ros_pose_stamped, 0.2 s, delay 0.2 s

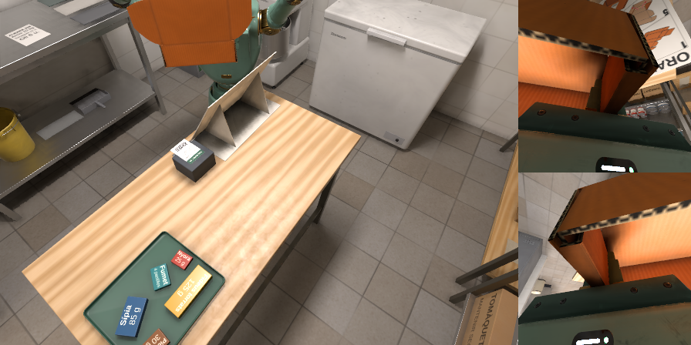R 576 -146 324, 37 1 -93, -13 99 -4, 13. L 541 103 329, 38 10 -92, -14 99 5, 13. Base. Camera 1545 226 911, -59 -2 -81, -3 100 0
right_pose: {position: {x: 0.5763, y: -0.1458, z: 0.3240}, orientation: {x: -0.069, y: 0.980, z: -0.007, w: 0.188}}
right_gripper: {position: 0.0126}
left_pose: {position: {x: 0.5413, y: 0.1032, z: 0.3291}, orientation: {x: -0.066, y: 0.978, z: 0.038, w: 0.196}}
left_gripper: {position: 0.0126}
base: {forward: 0.0000, left: 0.0000, turn_left: 0.000}

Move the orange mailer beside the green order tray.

right_pose: {position: {x: 0.5762, y: -0.1450, z: 0.3238}, orientation: {x: -0.065, y: 0.980, z: -0.010, w: 0.190}}
right_gripper: {position: 0.0083}
left_pose: {position: {x: 0.5409, y: 0.1020, z: 0.3296}, orientation: {x: -0.066, y: 0.978, z: 0.036, w: 0.194}}
left_gripper: {position: 0.0091}
base: {forward: 0.0344, left: -0.0751, turn_left: 0.120}
